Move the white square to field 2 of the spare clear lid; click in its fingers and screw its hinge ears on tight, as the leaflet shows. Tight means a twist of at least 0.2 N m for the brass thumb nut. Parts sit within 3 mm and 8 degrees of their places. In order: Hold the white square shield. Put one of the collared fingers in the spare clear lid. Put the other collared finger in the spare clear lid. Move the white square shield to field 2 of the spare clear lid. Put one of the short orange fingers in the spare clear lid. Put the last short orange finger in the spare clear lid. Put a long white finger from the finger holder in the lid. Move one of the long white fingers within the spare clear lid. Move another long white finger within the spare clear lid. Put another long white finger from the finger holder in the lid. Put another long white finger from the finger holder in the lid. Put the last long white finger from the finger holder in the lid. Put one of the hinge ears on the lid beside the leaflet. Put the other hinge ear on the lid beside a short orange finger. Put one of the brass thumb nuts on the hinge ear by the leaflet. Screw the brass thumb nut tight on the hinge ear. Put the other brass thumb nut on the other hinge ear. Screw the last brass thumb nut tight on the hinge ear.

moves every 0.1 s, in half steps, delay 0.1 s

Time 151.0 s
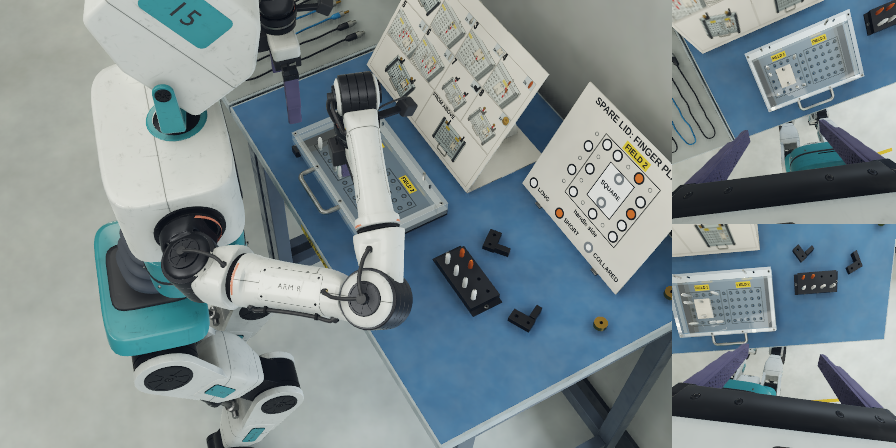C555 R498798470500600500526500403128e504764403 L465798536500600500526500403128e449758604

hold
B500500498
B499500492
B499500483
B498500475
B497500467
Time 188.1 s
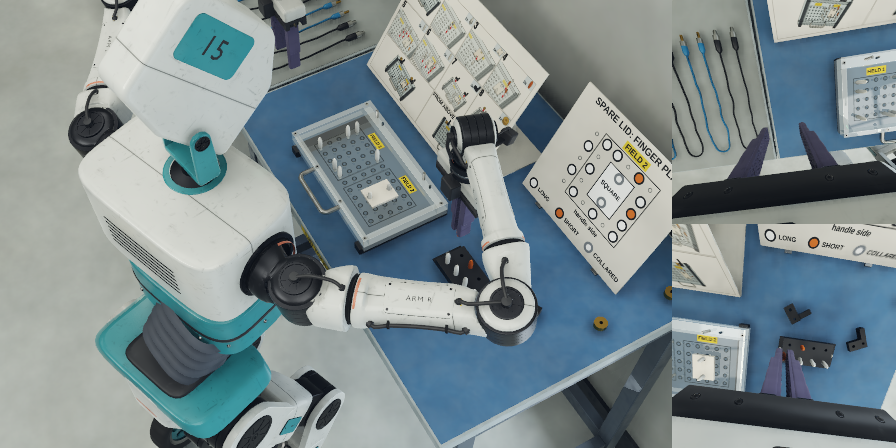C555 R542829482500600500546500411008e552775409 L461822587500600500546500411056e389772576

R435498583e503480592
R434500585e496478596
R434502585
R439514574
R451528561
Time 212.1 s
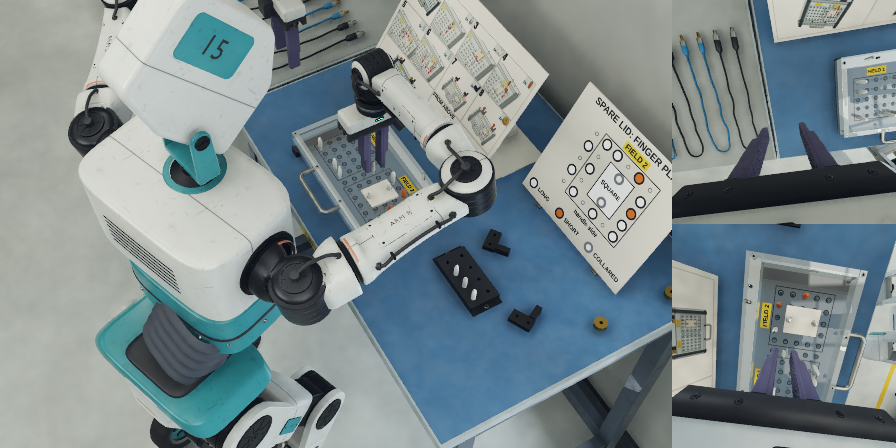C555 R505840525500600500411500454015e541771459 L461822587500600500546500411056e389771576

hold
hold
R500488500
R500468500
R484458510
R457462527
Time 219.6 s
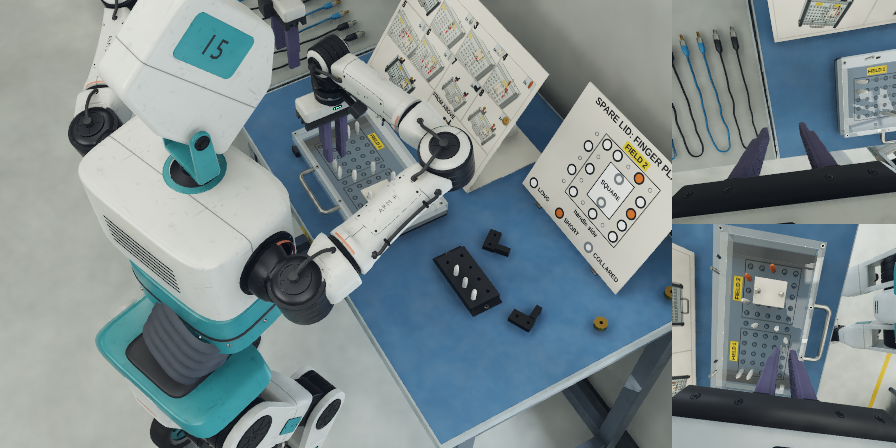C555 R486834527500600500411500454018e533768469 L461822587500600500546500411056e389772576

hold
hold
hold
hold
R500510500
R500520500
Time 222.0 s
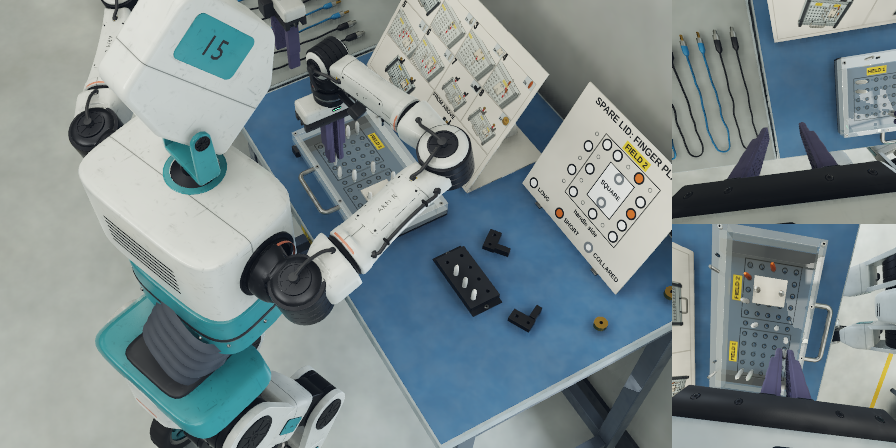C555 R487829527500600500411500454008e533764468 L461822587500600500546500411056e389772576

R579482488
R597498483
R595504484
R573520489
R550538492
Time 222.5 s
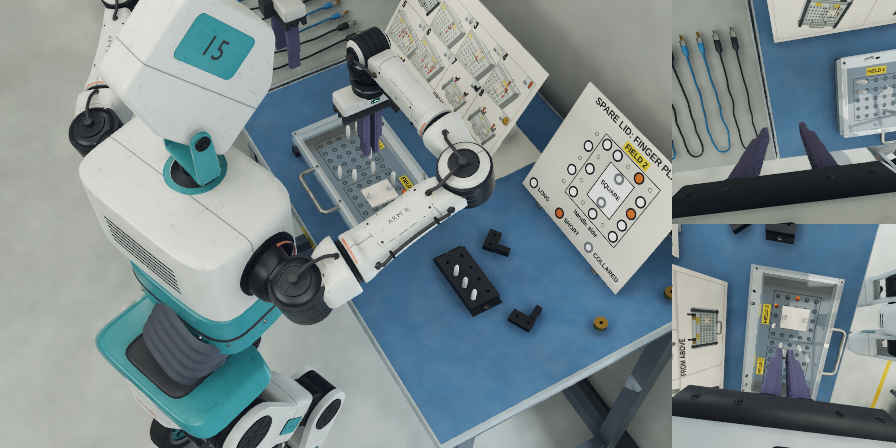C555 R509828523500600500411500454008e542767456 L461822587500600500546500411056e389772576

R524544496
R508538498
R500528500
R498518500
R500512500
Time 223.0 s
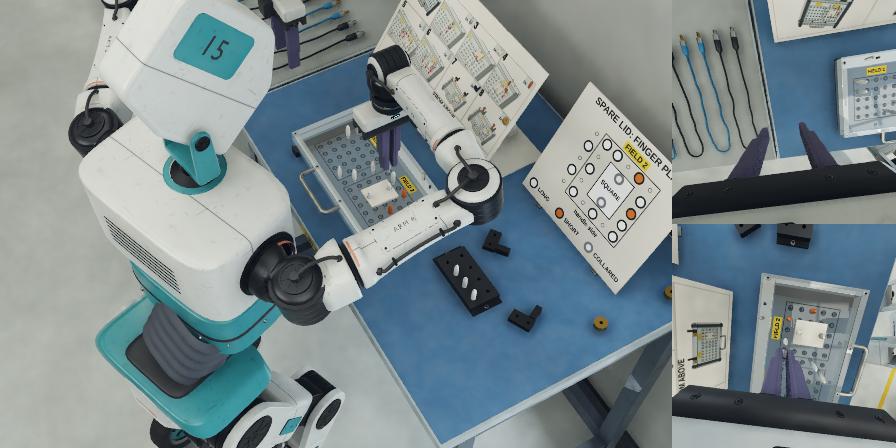C555 R512837523500600500411500453008e544771455 L461822587500600500546500411056e389772576

R500510500
hold
hold
hold
R500510500
R500514500
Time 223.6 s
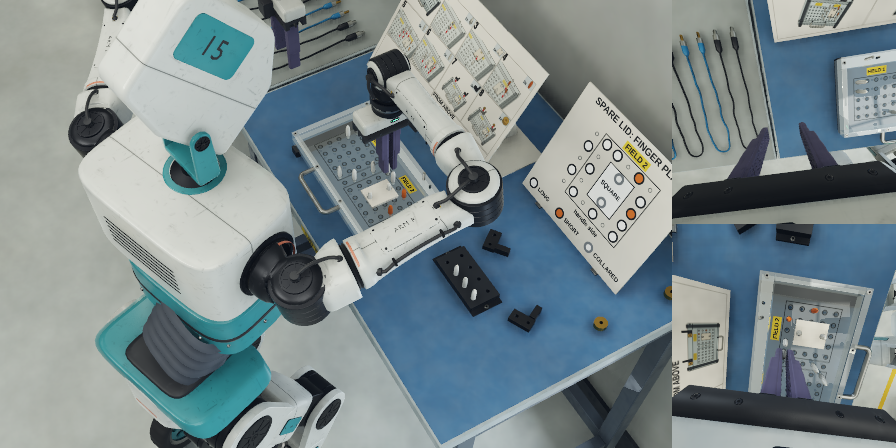C555 R512838523500600500411500454008e544772455 L461822587500600500546500411056e389772576

R500516500
R500514500
R500504500
R500500500
R500498500
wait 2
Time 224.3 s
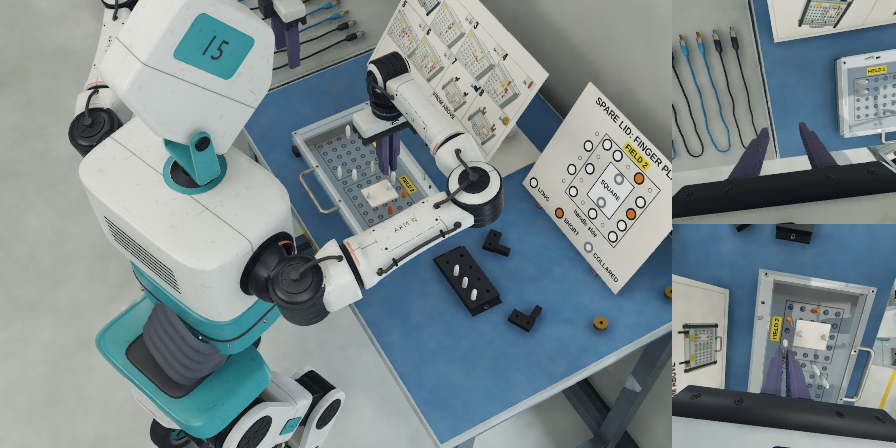C555 R512840523500600500411500453008e544772455 L461822587500600500546500411056e389772576

hold
R500498500500500500514
R500498500500500500507
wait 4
R500498500
R500480500
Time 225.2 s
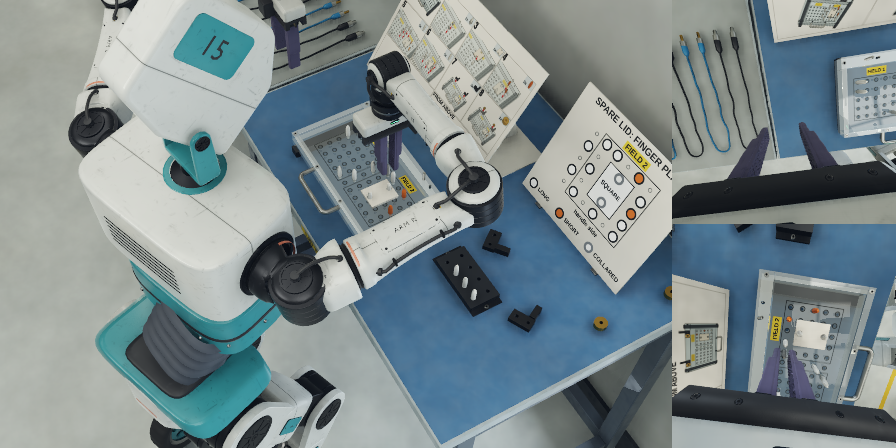C555 R512839523500600500411500454015e544772455 L461822587500600500546500411056e389772576

R499462502500498500500
R493460514500484500500
R488466526500466500503
R482480535500446500500
R477494542500434500500e475498541
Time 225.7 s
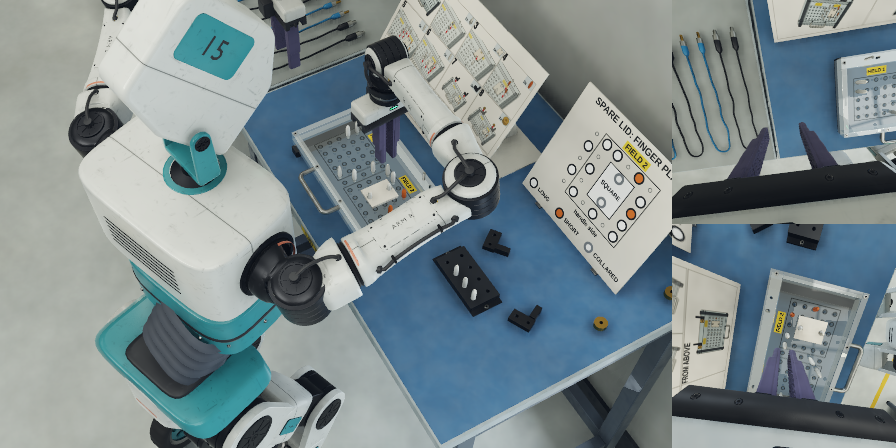C555 R510830528500600500425500433015e541769459 L461822587500600500546500411056e389772576

R476502545500428500500e471500544
R476502545500426500500
R478500544500428500500
R478500544500428500500
R478500544502426500500
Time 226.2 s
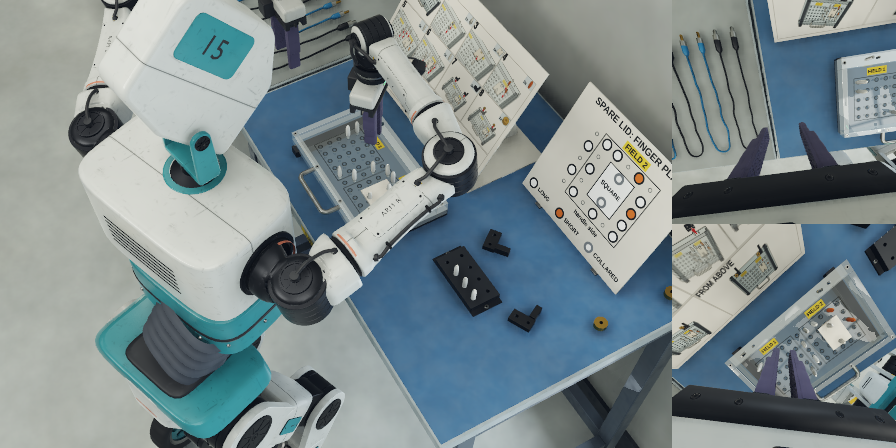C555 R504830539500600499478499403018e532770471 L461822587500600500546500411056e389772576

R476500545502426500500
R476502545500428500500
R477508542500432500500
R485516530502454500500
R492524516502480500500
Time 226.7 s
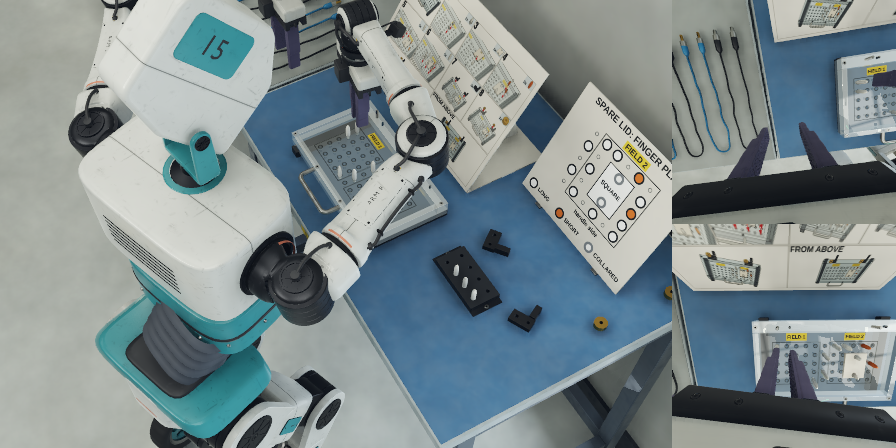C555 R498832550500600499542499409018e522772481 L461822587500600500546500411056e389772576

R497518507502494500500
hold
hold
R500510500
R500520500
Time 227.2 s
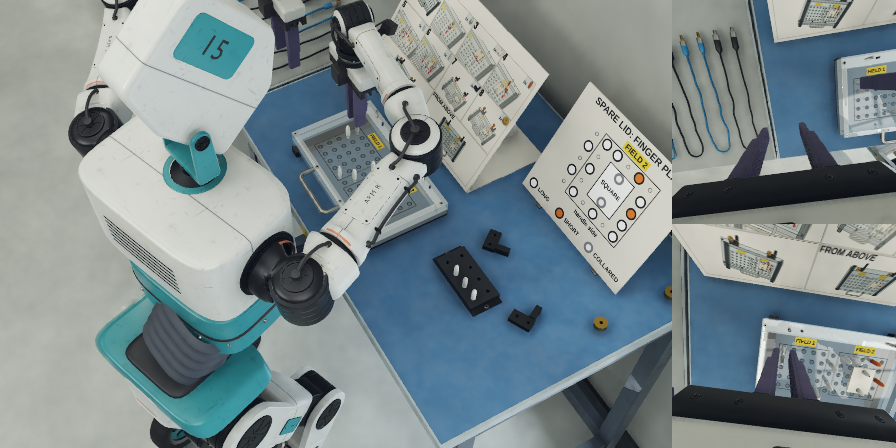C555 R497835552500600500546500411018e522774481 L461822587500600500546500411056e389772576

R500524500
R502522500
R502514500
hold
hold
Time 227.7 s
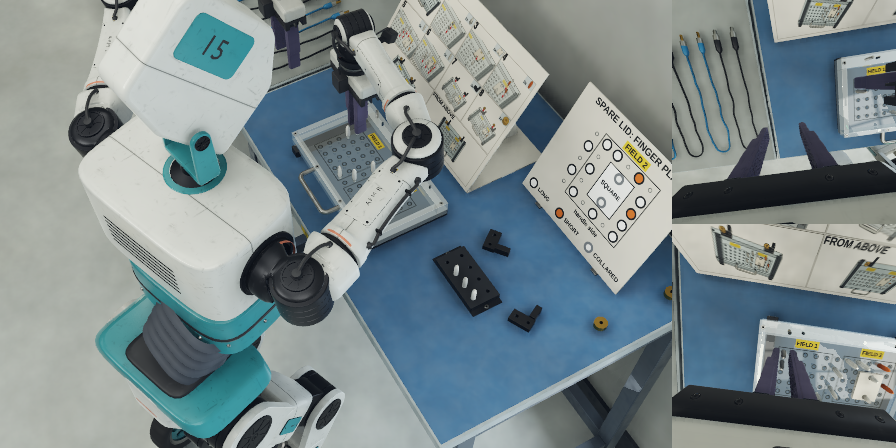C555 R497840552500600500546500411018e523776481 L461822587500600500546500411056e389772576

R498500500500500500482
hold
hold
hold
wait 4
R500480500
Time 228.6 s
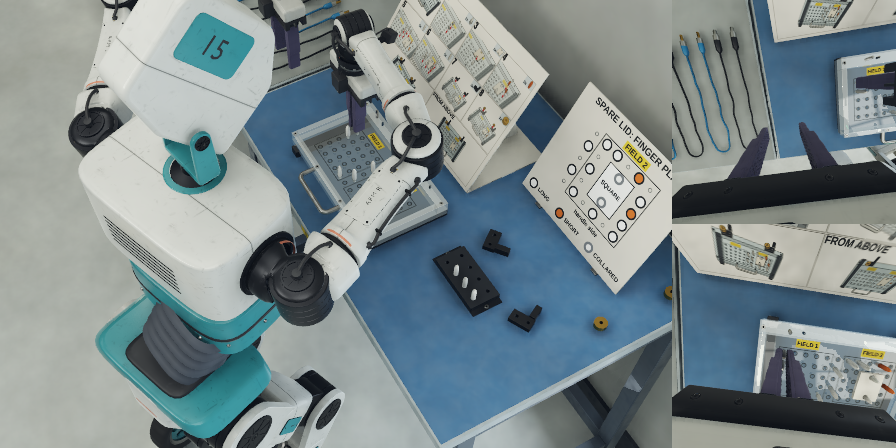C555 R497840552500600500546500411008e523776481 L461822587500600500546500411056e389772576

R501458498
R502440489
R504438474
R511458440
R516484410
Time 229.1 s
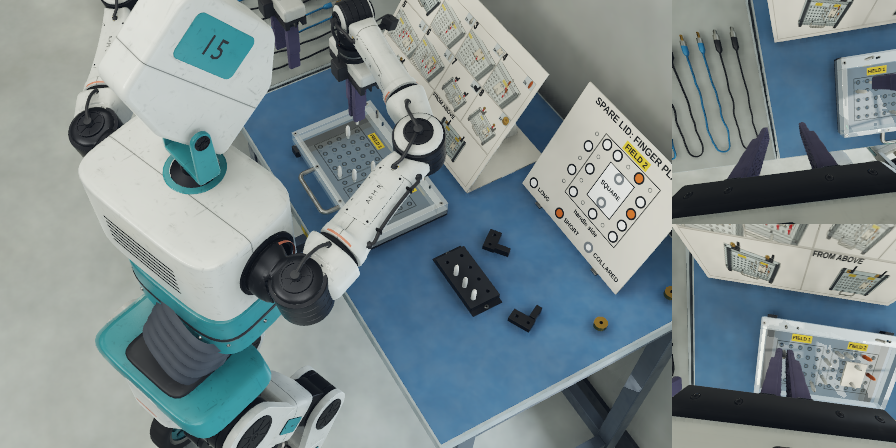C555 R498827545501600501546501411008e527769476 L461822587500600500546500411056e389772576

R518500395
R518504393
R515516406
R513530423
R508542455
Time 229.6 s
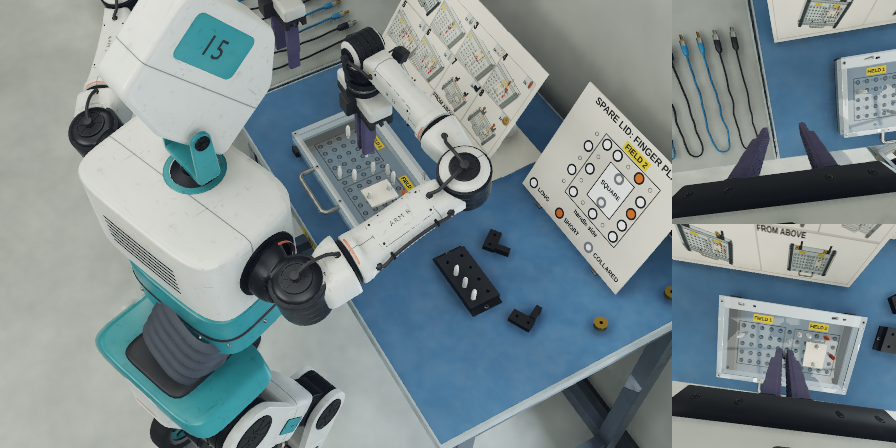C555 R502829520501600501546501411008e543771456 L461822587500600500546500411056e389772576

R503546485e508516490
R500536500
R498522500
R498514500
R500512500
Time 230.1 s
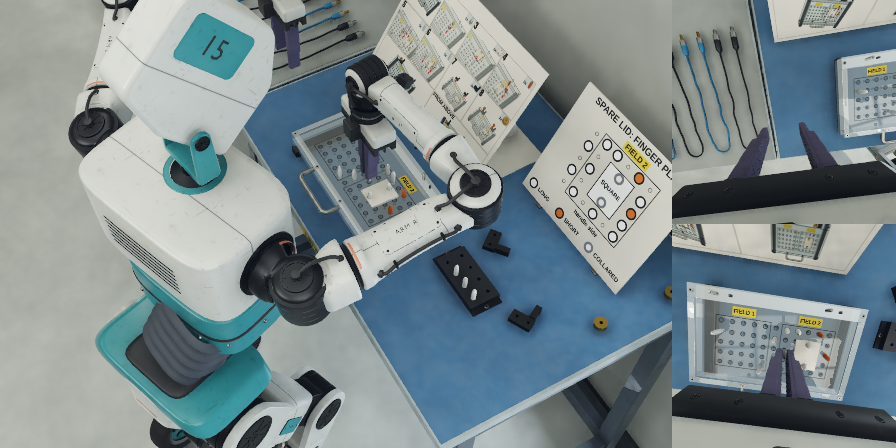C555 R503837518500600500546500411008e544775455 L461822587500600500546500411056e389772576

R500508500
hold
hold
R500508500
R500514500
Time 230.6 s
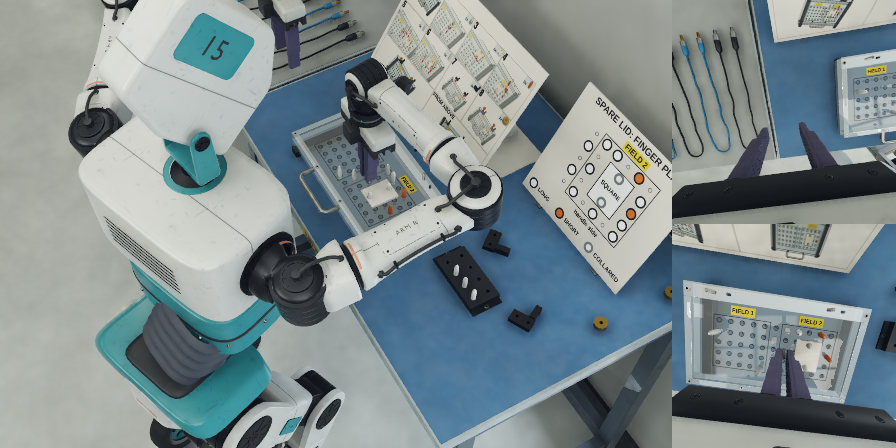C555 R503839518500600500546500411008e544775455 L461822587500600500546500411056e389772576

R500514500
R500512500
R500506500
R500498500
hold
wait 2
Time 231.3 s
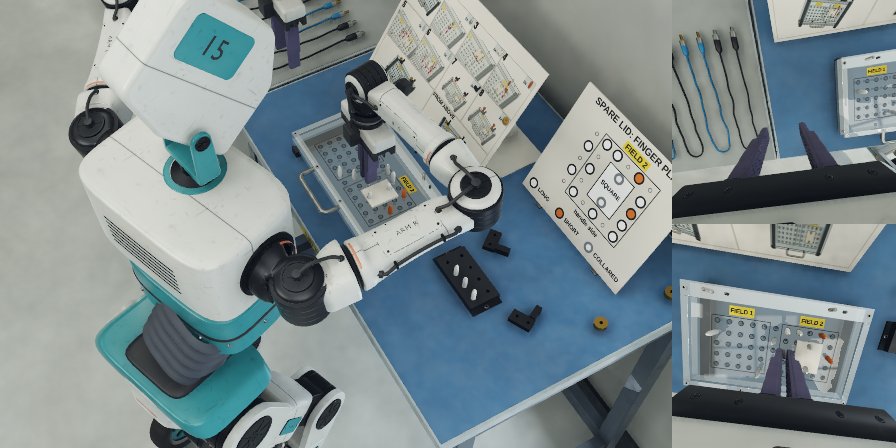C555 R503840518500600500546500411008e544776455 L461822587500600500546500411056e389772576

R500498500500500500514
R500498500500500500507
hold
hold
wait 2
R500488500
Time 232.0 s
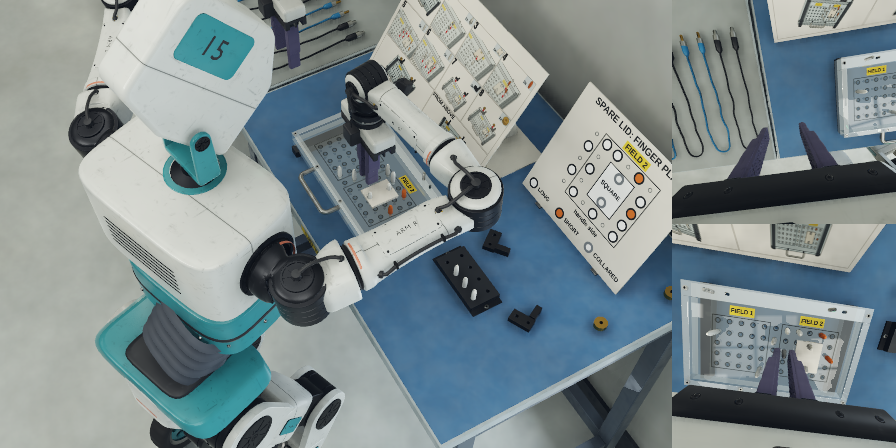C555 R503840518500600500546500411015e544776455 L461822587500600500546500411056e389772576

R500466500
R494456518
R483462551
R474476580498500500503
R469490596
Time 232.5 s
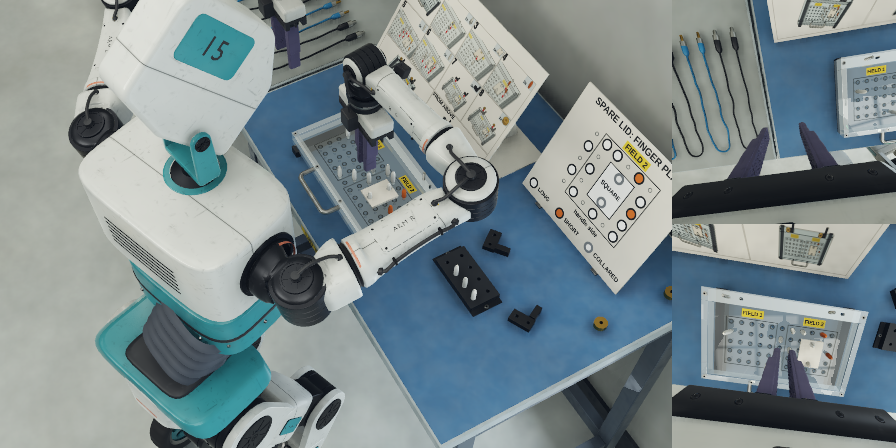C555 R500831525500600500546500411015e538771464 L461822587500600500546500411056e389772576

R468500598
R469504594
R476512573
R487524542
R496524519
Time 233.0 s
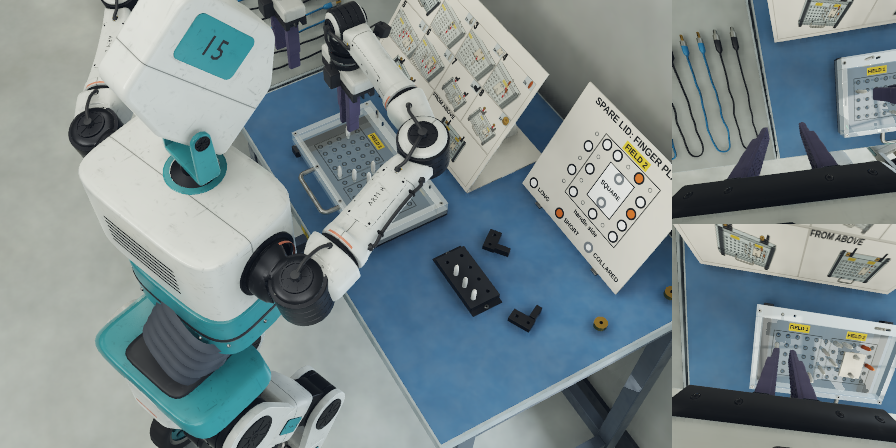C555 R492833548500600499546499411018e522773481 L461822587500600500546500411056e389772576

hold
hold
R500500500502500500500
hold
hold
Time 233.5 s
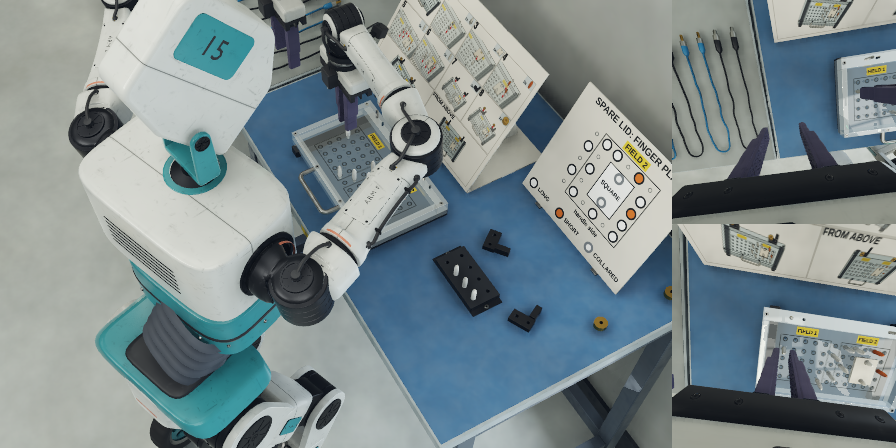C555 R492834549500600500546500411018e523773481 L461822587500600500546500411056e389772576

R500512500
R500522500
R500524500
R500520500
R500514500
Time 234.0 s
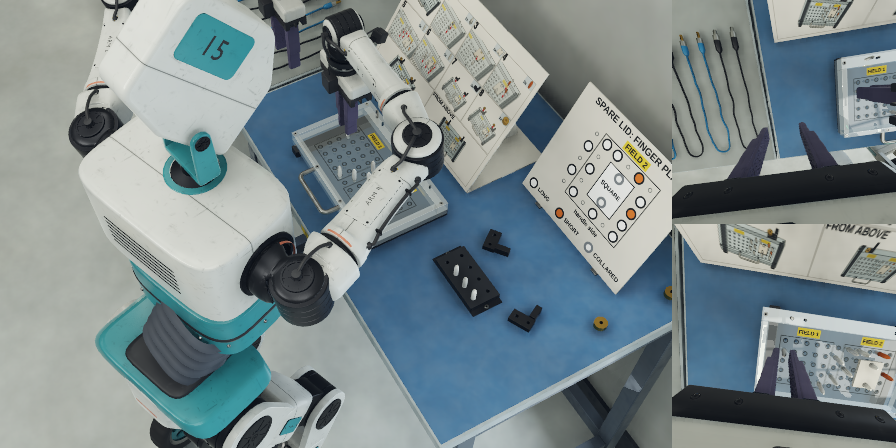C555 R492839549500600500546500411018e523776481 L461822587500600500546500411056e389772576

hold
hold
R500498500500500500482
hold
R500500500
hold
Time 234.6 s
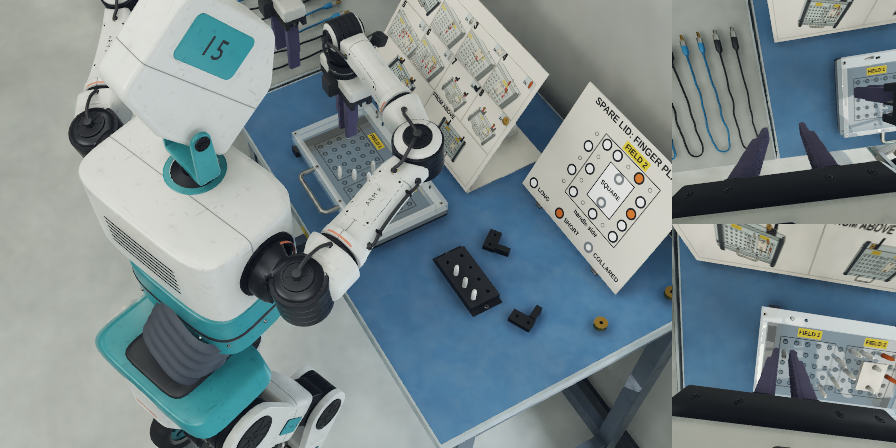C555 R492840549500600500546500411008e523776481 L461822587500600500546500411056e389772576

hold
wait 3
R500480500
R500458498
R501440487
R501438471
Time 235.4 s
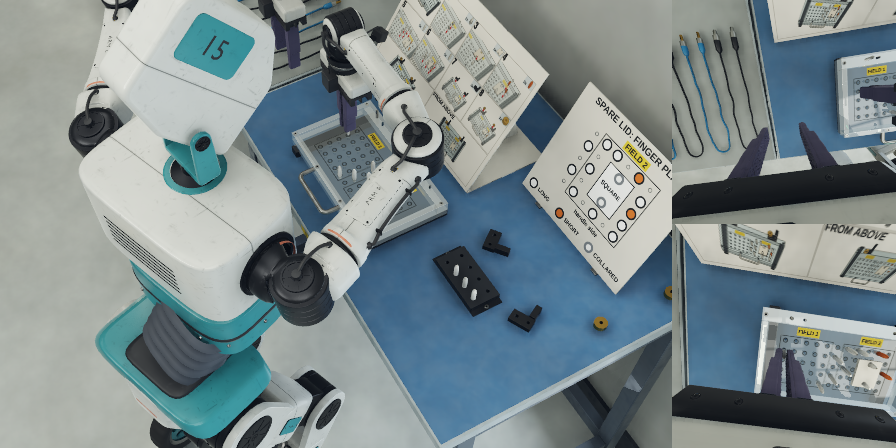C555 R492832548500600500546500411008e523772480 L461822587500600500546500411056e389772576

R501458436
R502486405
R503500390
R503502390e557496429
R501514399e546500436
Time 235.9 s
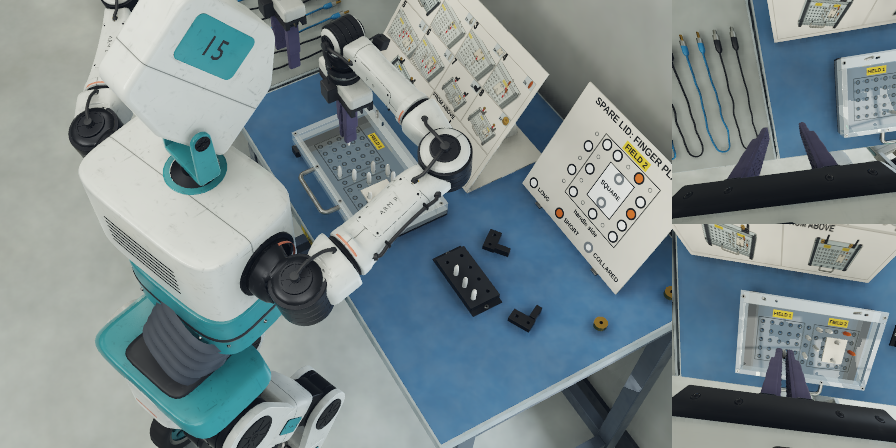C555 R493826527501600502546501411008e538769464 L461822587500600500546500411056e389772576

R501526416
R501540451
R500548482
R500540498
R500524500
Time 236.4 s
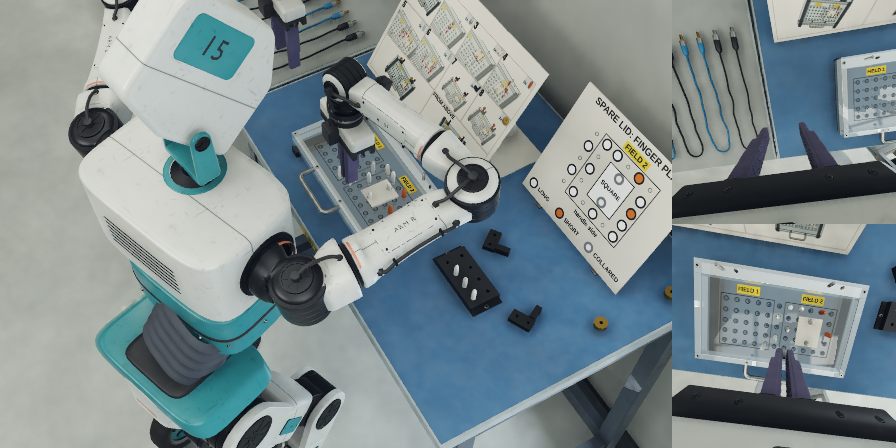C555 R493835513500600500546500411008e543773457 L461822587500600500546500411056e389772576

R500514500
R500512500
R500508500
hold
hold
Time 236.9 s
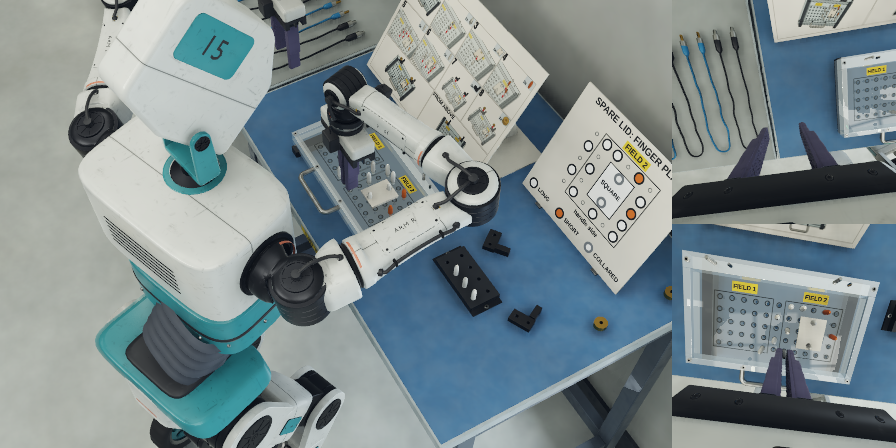C555 R493838513500600500546500411008e543775457 L461822587500600500546500411056e389772576

R500508500
R500514500
R500516500
R500514500
R500504500
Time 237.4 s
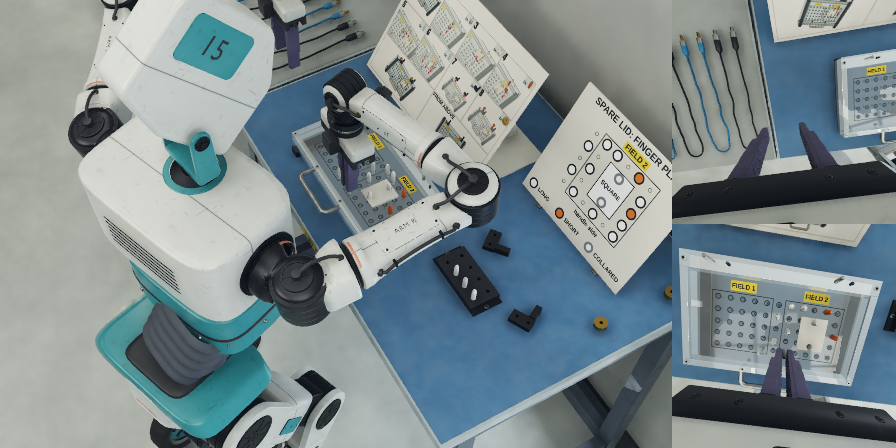C555 R493840513500600500546500411008e543775457 L461822587500600500546500411056e389772576

R500500500
hold
R500498500
hold
hold
R500498500500500500514
R500498500500500500507
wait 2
R500492500
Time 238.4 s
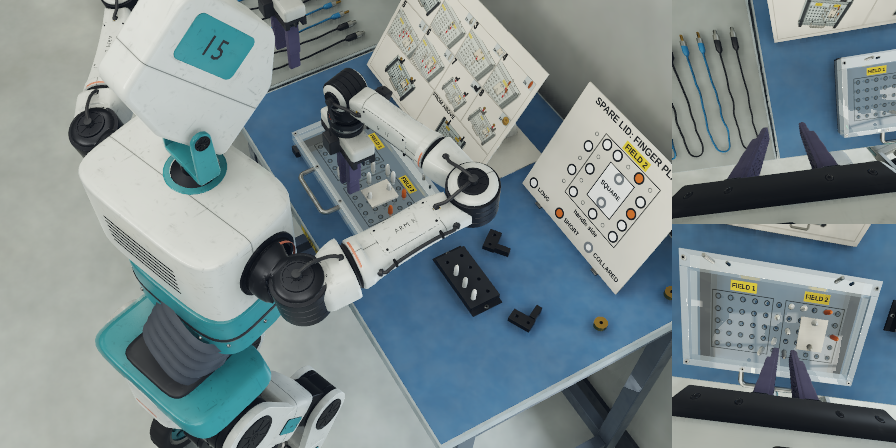C555 R493839513500600500546500411022e543775457 L461822587500600500546500411056e389772576

R500478500
R496464507
R489458521
R484470535
R477492542
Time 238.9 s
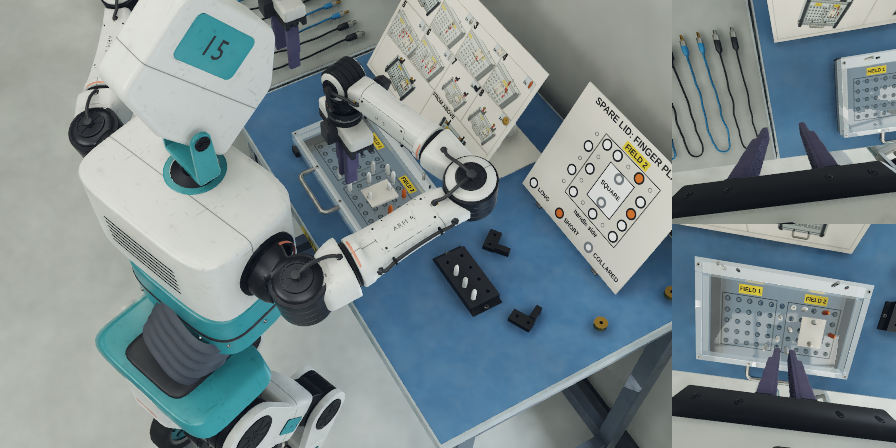C555 R491831517500600500546500411015e540771461 L461822587500600500546500411056e389772576

R480510538500500500503
R489520521
R496518509
R499510502
hold
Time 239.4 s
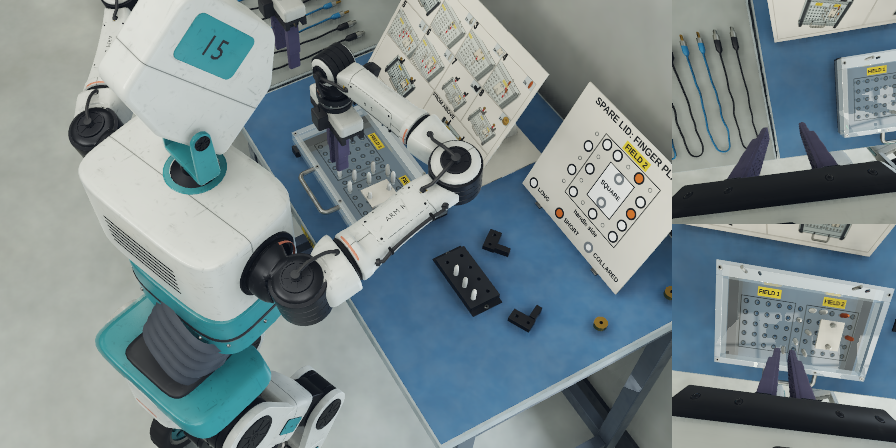C555 R488834522500600500546500411018e537773466 L461822587500600500546500411056e389772576

hold
hold
hold
R500510500
R500520500
R500524500
